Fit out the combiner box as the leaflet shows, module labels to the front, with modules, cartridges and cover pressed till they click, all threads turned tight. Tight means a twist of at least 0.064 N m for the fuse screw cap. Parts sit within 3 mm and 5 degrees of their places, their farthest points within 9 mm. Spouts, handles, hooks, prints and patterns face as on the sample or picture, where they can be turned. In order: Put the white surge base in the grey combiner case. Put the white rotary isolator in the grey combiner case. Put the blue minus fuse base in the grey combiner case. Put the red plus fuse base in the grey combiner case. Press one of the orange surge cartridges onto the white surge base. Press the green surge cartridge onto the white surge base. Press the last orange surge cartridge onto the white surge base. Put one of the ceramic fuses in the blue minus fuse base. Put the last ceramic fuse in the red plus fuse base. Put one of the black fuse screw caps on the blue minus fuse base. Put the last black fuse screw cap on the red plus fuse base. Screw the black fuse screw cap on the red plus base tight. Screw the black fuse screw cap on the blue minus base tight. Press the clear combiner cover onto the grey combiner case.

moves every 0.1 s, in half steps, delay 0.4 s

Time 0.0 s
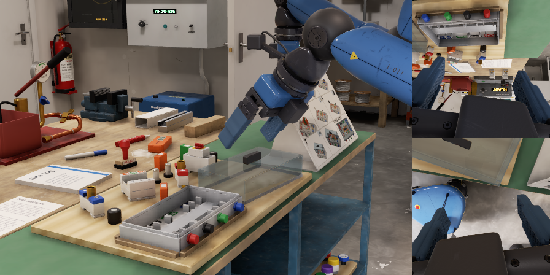C515 R548565606500600501515500599094e600532551 L515563488451577542428492431094e606540419

hold
R504498499502500500500
R508498497504498502500
R530498490507496507500
R555494481513494510500
R580492472521492511500
R601492469525488511500
R601492467523488511500 L502498498
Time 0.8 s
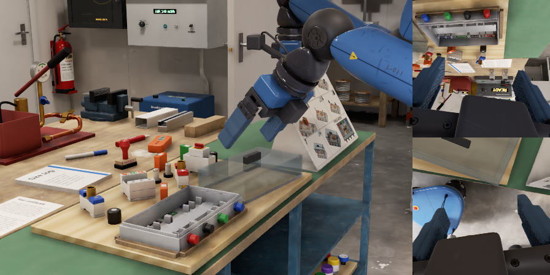C515 R549565606498600503514498599094e601533550 L515563488451577542428492431094e606540419

R584492471519490509500
R559494479513494506500
R532498490506498503500
R510500497502498500500
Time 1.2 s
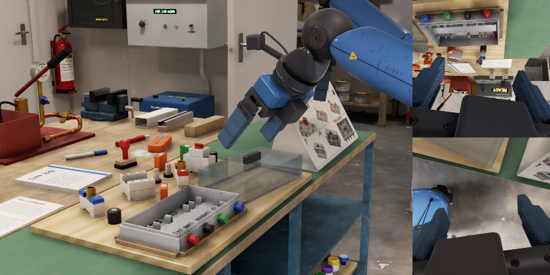C515 R568563599489598518508483598094e617539534 L515563488451577542428492431094e606540419

hold
hold
R502500500
hold
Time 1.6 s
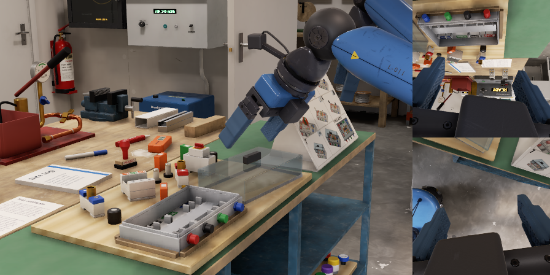C515 R579562595484595525505475597094e628540520 L515563488451577542428492431094e606540419

B502499498
B506495494
B512490488
B518485481
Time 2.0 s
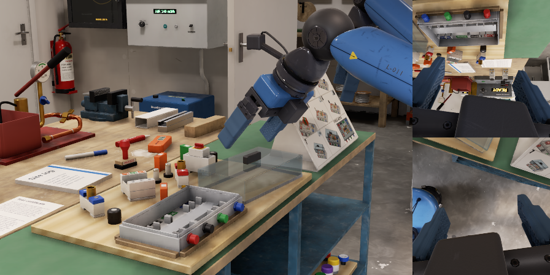C515 R579562596484595525504475597094e628540520 L515563488451577542428492431094e606540419

B524480475
B528476471
B532473468
B534471465
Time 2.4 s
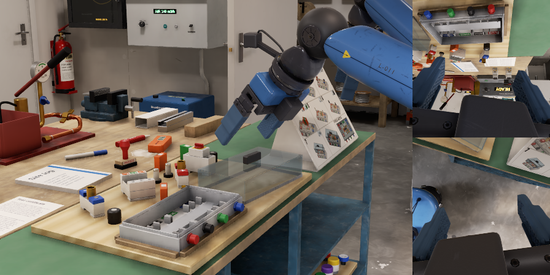C515 R581561600484595526507475597094e627540522 L513562494452576543427492432094e603540422

R500500500 B536469462
B536468461
B537468461
B536469462
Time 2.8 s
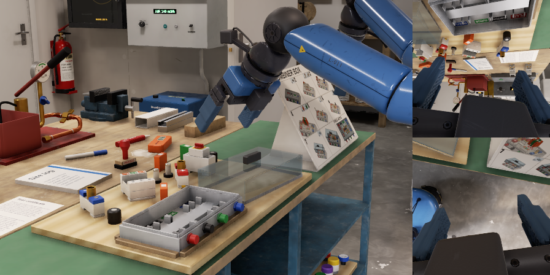C515 R581562618487595527516475596094e622540535 L504563519457577547421492440094e589540437

B534471464
B531473467
B527477471
B523481476
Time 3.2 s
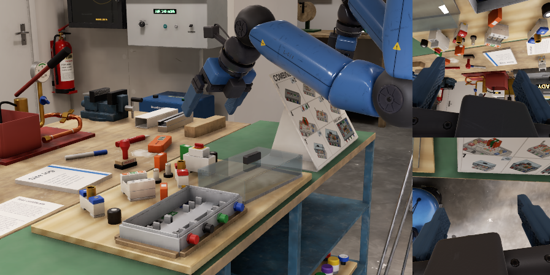C515 R586562641490595528527475593094e616540553 L498563552463577552414492450094e573540460

B518485481
B513489487
B507495493
hold
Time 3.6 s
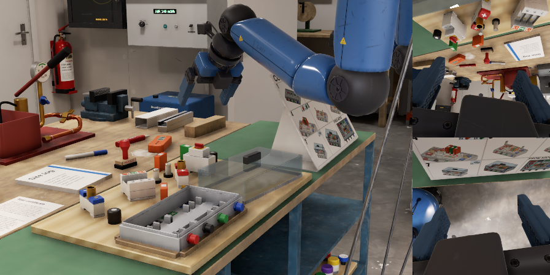C515 R591562658493595529535475590094e613540569 L496563577467577555410492457094e560540481

hold
hold
hold
hold
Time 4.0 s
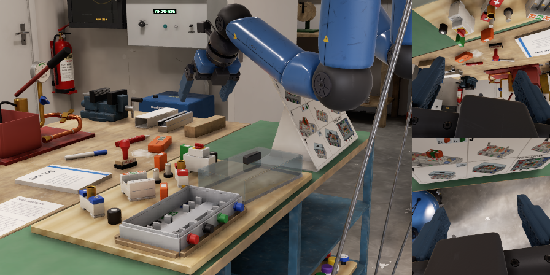C515 R595562665494595529539475589094e613540576 L496563589470577556408492461094e556540491

hold
hold
hold
hold
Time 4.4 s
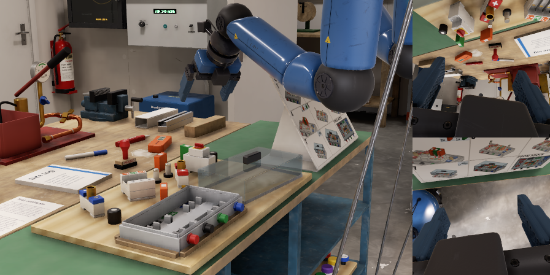C515 R595562664494595530539475589094e613540576 L496563587470577557408492461094e556540490

hold
L496502498496500498489
L486508498493500495500
L464520499483498492500
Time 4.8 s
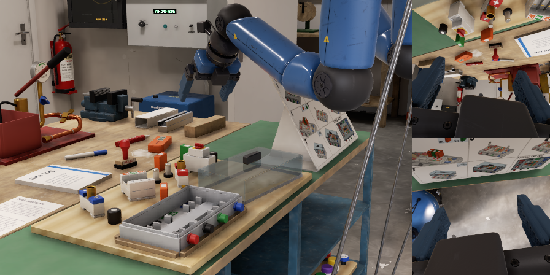C515 R595562665494595529539475589094e613540576 L496563588470577557408492461094e556540490

L440530496474498487500
L418534492466498482500
L403536489460498481500
L397536489460498479500
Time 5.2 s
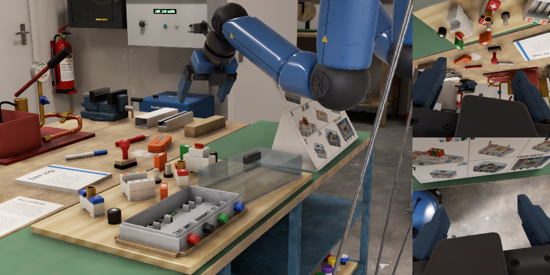C515 R595562664494595530539475589094e613540576 L494564587471579555408493462090e555540492

L401532489460496479500
L415524489462496481500
L435518490468498484500
L461510491479500487500
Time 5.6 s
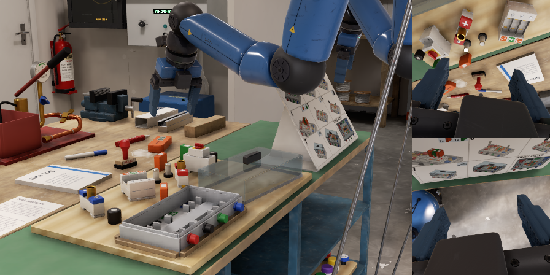C515 R595562664494595529539475589094e613540576 L474572586483594529408496462083e539535508

L485504494489500493500
L496502498494500497500
hold
hold
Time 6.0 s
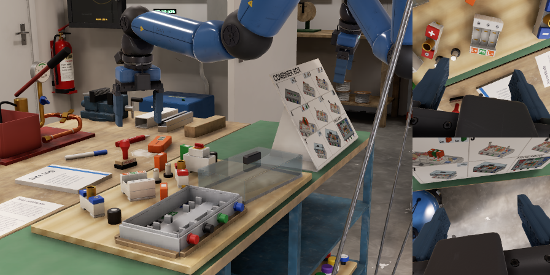C515 R595562665494595529539475589094e613540576 L457578583498600504408499461083e518522525

L500500500
hold
R500508500e500508500 L500508500e500508500
R500522500e500522500 L500522500e500522500
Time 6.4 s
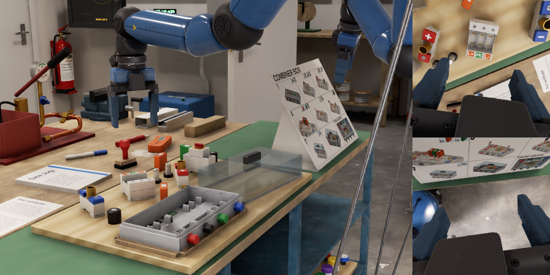C515 R595562664494595529539475589094e613540576 L456578583500600500408500461083e514517528

R500536500e500536500 L500536498e500536500
R500548500e501540496 L500546500e500540500
R500550500e501540494 L500550500e500540500
R500542500e500540498 L500542500e500538500
R500536500e500540500 L500536500e500540500
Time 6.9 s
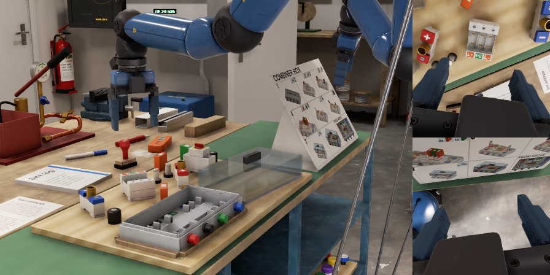C515 R595565664494595529539475589094e613542576 L456581583500600500408500461083e514520528

R500536498e500540500 L500536500e500540500
R500540498e500540500 L502540500e500540500
R500538500e500540500 L500538500e500540500
R500534500e500540502 L500536500e500540500
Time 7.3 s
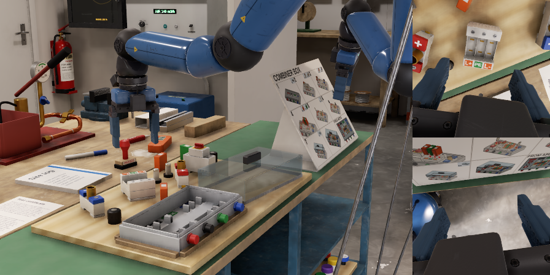C515 R595575664494595529539475589094e613551575 L456591583500600500408500461083e514529528

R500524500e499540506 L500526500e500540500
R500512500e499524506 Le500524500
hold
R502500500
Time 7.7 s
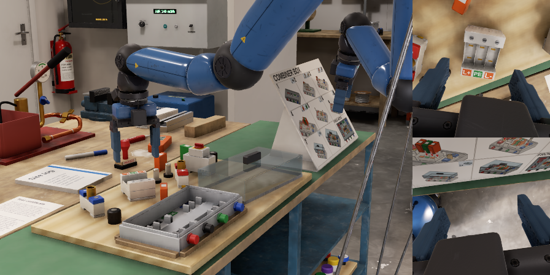C515 R595584664494595529539475589094e613560575 L456600583500600500408500461083e514538528

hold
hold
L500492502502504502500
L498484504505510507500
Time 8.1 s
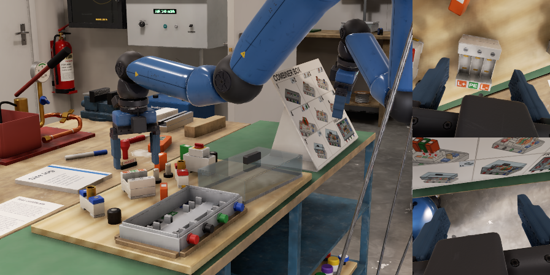C515 R595587664494595529539475589094e613565576 L456603583500600500408500461083e514543528

L499488510506528513500
L502494516504550517500
L501496524500570518500
L502500531493584519500
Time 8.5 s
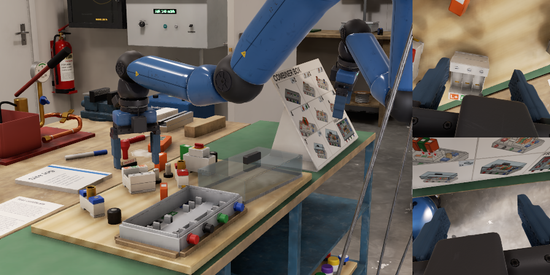C515 R595587664494595529539475589094e613565576 L456602583499600501407500462083e515543528

L502500533488590517500
L502500531482592514500
L502498529478592511500
L505500525475588509500
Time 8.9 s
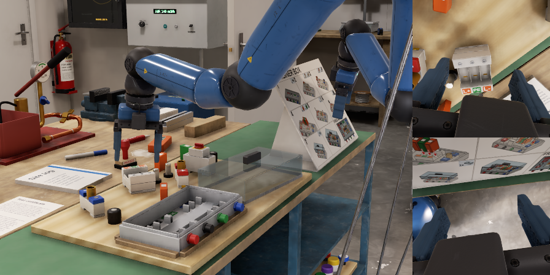C515 R595587664494595529539475589094e613565576 L456600587489599506401489497083e518546527

L503498521473574505500
L504500515474556501511
L503502508480534499500
L502504502486516500500
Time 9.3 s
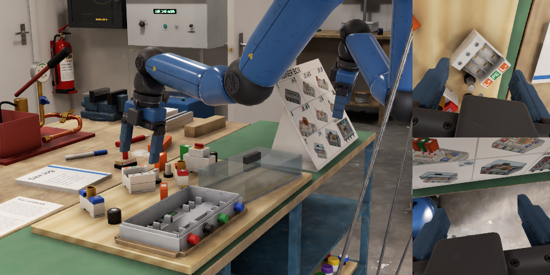C515 R595587664494595529539475589094e613565576 L456600594482598504424483563083e520544531

L500502500492506499500
hold
hold
hold
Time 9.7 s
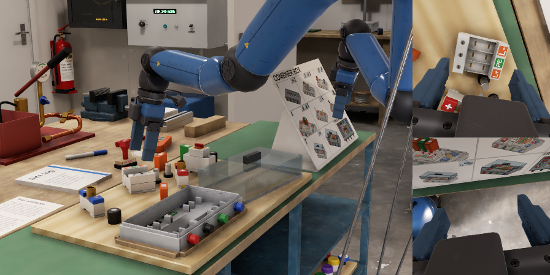C515 R595587664494595529539475589094e613565576 L457601597480598494459497591083e518538538

hold
L498508498
L496518498
L492534497502500502500
L491548495
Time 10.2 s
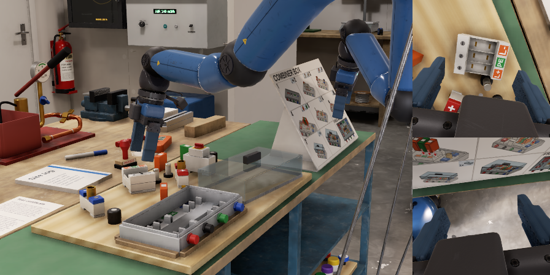C515 R595587664494595529539475589094e613565576 L457601597480598491461501592094e517537539

L491550495
L490540497
L494524497
L498510500
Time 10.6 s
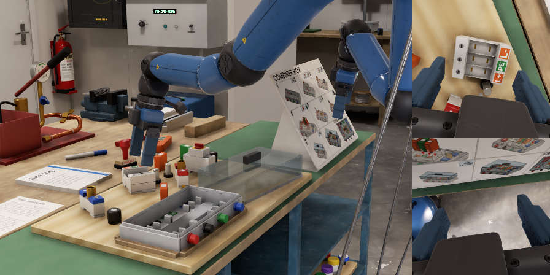C515 R595587664494595529539475589094e613565576 L456605597479597491461500592094e517536539

L500504500
hold
hold
L500500500500500500460
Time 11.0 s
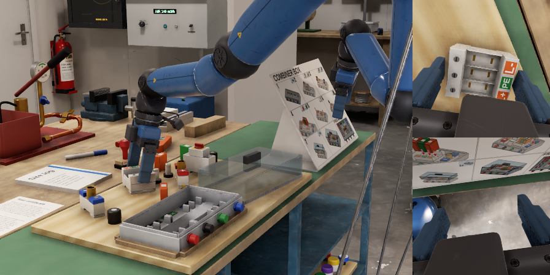C515 R595587664494595529539475589094e613565576 L454614596479597491461500592094e514533541

L500500500500500500460
L500498500500500500460
hold
L500500498500500500460
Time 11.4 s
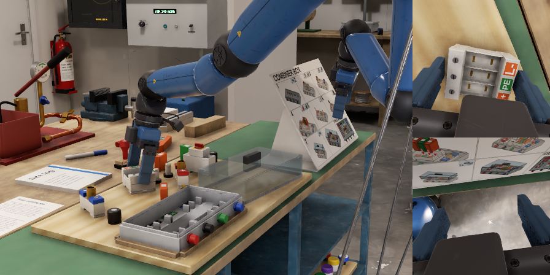C515 R595587664494595529539475589094e613565576 L454615596479597492461500592094e514533541

L500500500500500500490
L500500500500500500490
L500500500500500500490
hold
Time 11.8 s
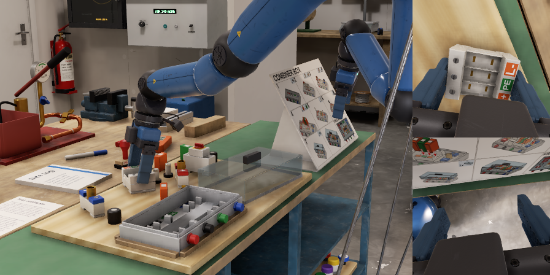C515 R595587664494595529539475589094e613565576 L454615596479597491461500592082e514533541

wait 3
R494490499 L500494500
R486476498 L500484498
R466450496501500506500 L502462496500506500500
R442424495502500512500 L507444489500514498500
R414408497509500521500 L515436476499528494500
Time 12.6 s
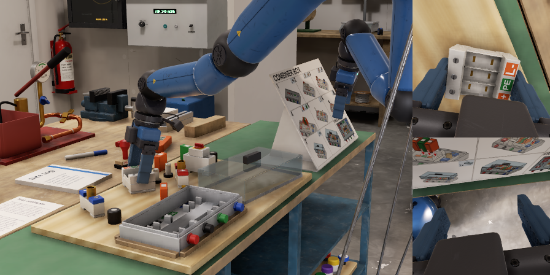C515 R595587664494595529539475589094e613565576 L454615596479597491461500592081e514532542

R395400501518500529462 L523440463495544489500
R387398502524500531500 L531458450495560489500
R385396503524500529500 L536476442496572487500
R387398498521500525500 L538492436496578487500
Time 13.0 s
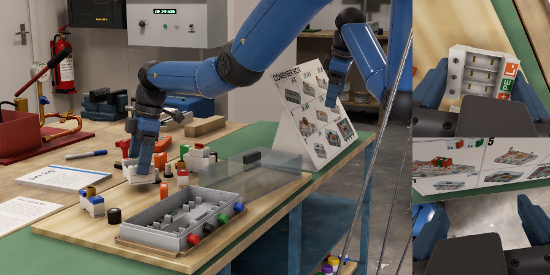C515 R587577664490595530540476588094e611565581 L455607595479598493466500594081e517538538

R394410492515502522500 L538500436497580490500
R402450481506500517500 L541504435499582490500
R409494470499500510500 L541502435501582492500
R419538457490500503500 L540500437503582492500
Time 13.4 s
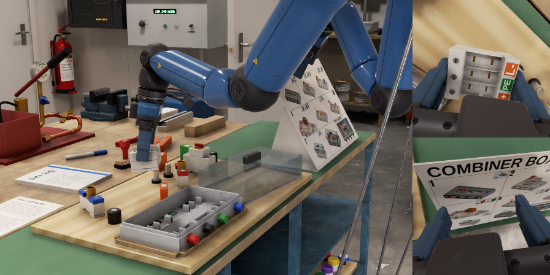C515 R563554664471584545546471584081e606564591 L461597585485599498509503600081e523548526

R428568448482500498500 L540500437505582495500
R435584439477502491500 L540500437506582497500
R436588435472502484500 L540500437508580497500
R436586435468502480500 L538500436510580499500
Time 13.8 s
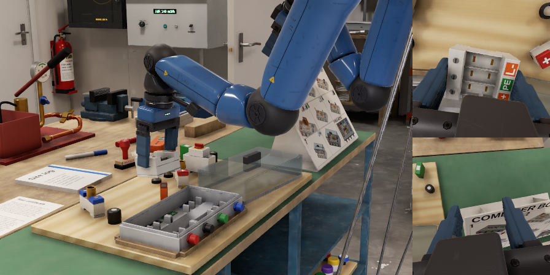C515 R543543661462577550550472582056e596562597 L469598572492600504560502580081e531557513

R434584437466502480500 L538500438512580502500
R429584440469502478500 L535506444512574502500
R426582446471502478500 L533516450510566501500
R423580454474502483500 L525528461508550503500
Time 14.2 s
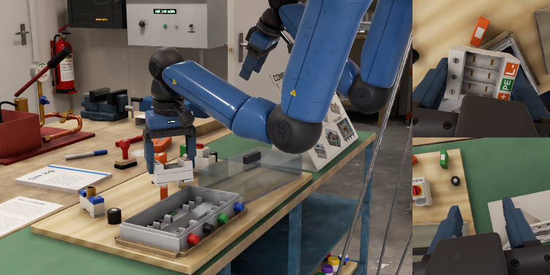C515 R527558649466586539550481584056e594562593 L478597558500599511595497530081e539562502

R421574460479502487500 L517534474506534503500
R429560469483502488500 L510532487504518501500
R447544477487502488500 L502528496502506500500
R467526488491502491500 L500518498
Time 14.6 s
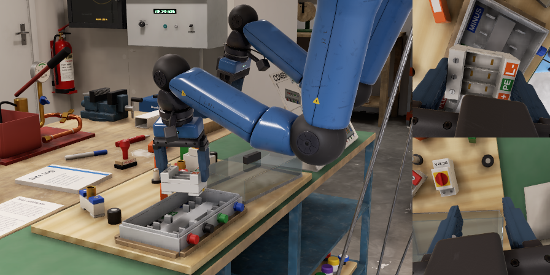C515 R512577635483597518550493586056e582559595 L486599545508598518596497472081e548564493

R485510494495500491500 L502508498
hold
hold
L500498500
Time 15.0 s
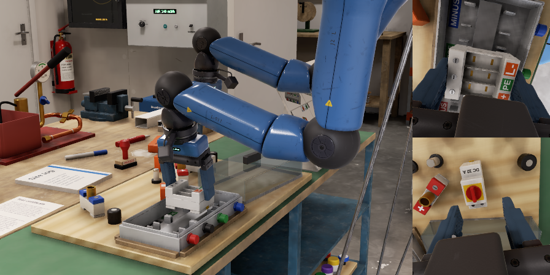C515 R496592627495600503551500586056e570553597 L489606540511597520588500452081e552565490

hold
R500500500
hold
L500498502
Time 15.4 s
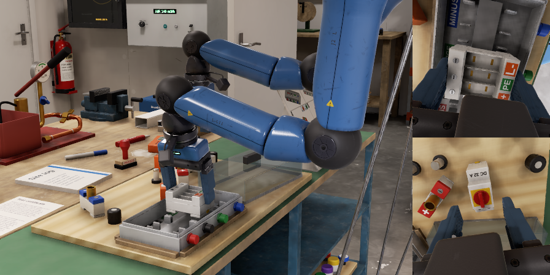C515 R492595625500600500552500586056e566551598 L490608540511597520588500452081e552565490

L499500504500502500500
L500504502
L500506500
L500510500
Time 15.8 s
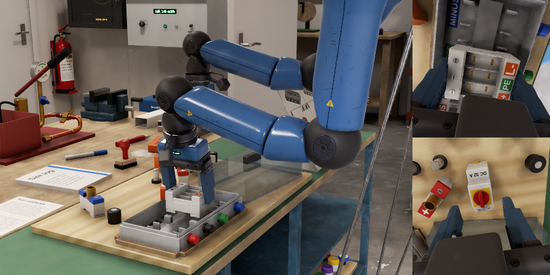C515 R492595626500600500552500586056e566551598 L489608540511597520588500452081e552565490

L500518500
L500520500
L500514500
L500508498
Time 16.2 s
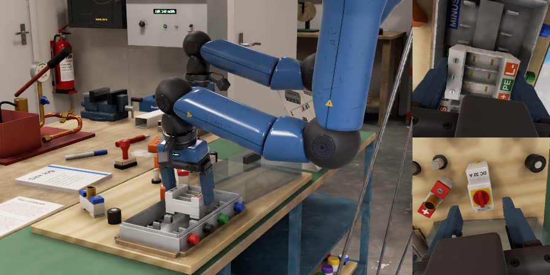C515 R492595626500600500552500586056e566551598 L489609540511597520587500451081e552565491

hold
hold
L500508500
L500520500
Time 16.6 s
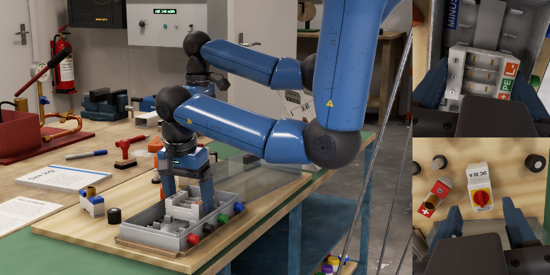C515 R492595625500600500552500586056e566551598 L489613541511597520587500451081e552565490

L500530500
L500538500
L500538500
hold
hold
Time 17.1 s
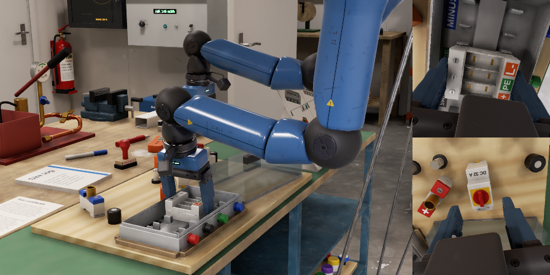C515 R493594625500600501552500586056e566551598 L489613540511597520587500451081e552565490

hold
R492510501 L500526500
R492520501498502498500 L500512500
R494538501 L500506500
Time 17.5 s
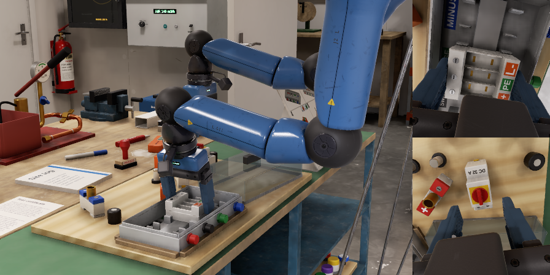C515 R493594625499600501552500586056e566551598 L489613541511597520587500451081e551564491

R496550501 L500500500
R500550500
R500540500
R500524500
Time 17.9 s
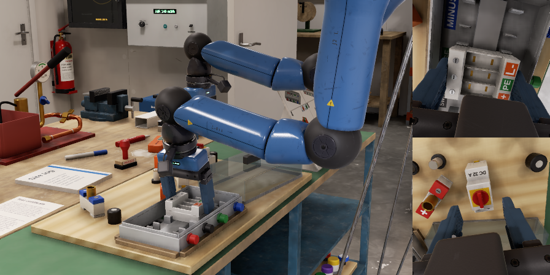C515 R493597625500600500552500585056e566551598 L489613541511597520587500451081e552565491

R500512500
hold
hold
R500500500500500500460 L500500500500500500511
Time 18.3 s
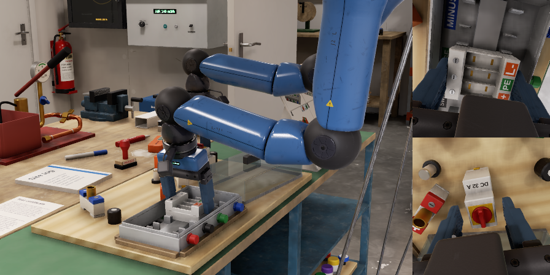C515 R492607626501600500552500585056e566551598 L489613541511597520587500451081e552565490

R500500500500500500460
R500500500500500500460
hold
R500500500500500500460
R500500500500500500464
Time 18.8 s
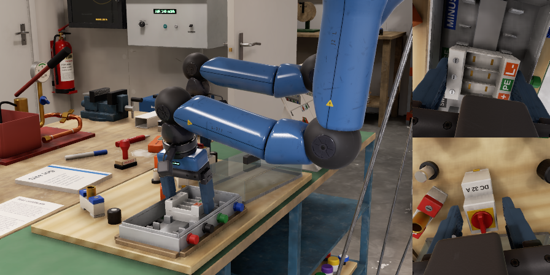C515 R492609626501600500552500585056e567551598 L489613541511597520587500451081e552565490

hold
hold
hold
hold
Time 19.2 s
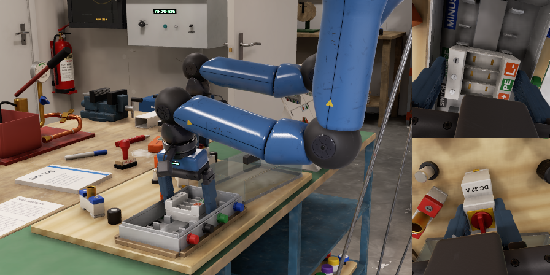C515 R492609626501600500552500585035e567551598 L489613541511597520587500451092e552565490

hold
R500490498 L500488500
R501476494500494500500 L500472498500498502500
R499450478500478500500 L500444488499488508500
R495424457500462502500 L503418476498472512500
R493414429500438502500 L508408455498450514500
R492422406500416500500 L513414433496430514460
R489450396500406500500 L516442421500416512460
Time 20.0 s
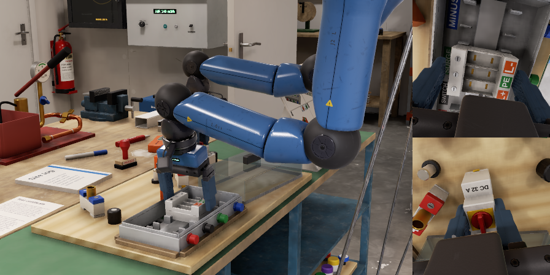C515 R492607625501600500551500586035e567551597 L489610540510597520588501452092e552565490

R488478394500402500500 L517472417505410511460
R488494392500400500500 L517490417509408511500
R488498392500398500500 L516496419511412511463
R490500392500398500500 L517498430513424510500
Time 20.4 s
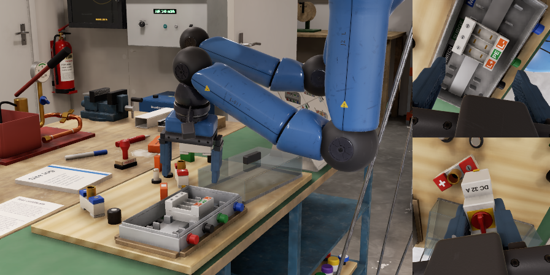C515 R491590611500600500507500600035e566552592 L490592531493598518598510485092e560565486

R490498392500400500500 L513498443513438510500
R488498392500400500500 L507500463509460507500
R488498394500400500500 L502500482503482504500
R488500394500400500500 L501500494502494502500
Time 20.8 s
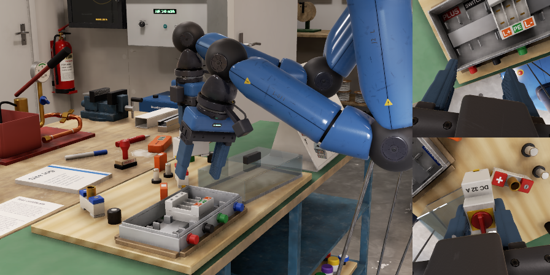C515 R488587590500600500444500583035e564552583 L494588515476596514588516544062e579562479

R486500393500400500500
R488498394500400500500 L500500500
R489500396500402500500
R492510406500414500500
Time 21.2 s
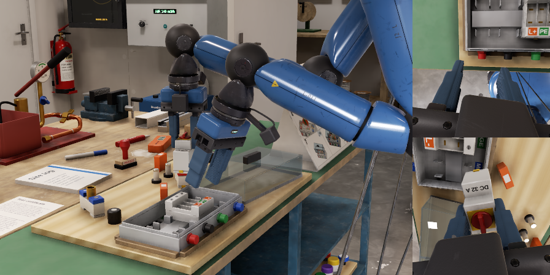C515 R486587563500600501401500510035e562550573 L496588504465593510562515577047e590559479

R494520425500430500500
R494538453498454502500
R497550477498476502500
R499550492500490500500
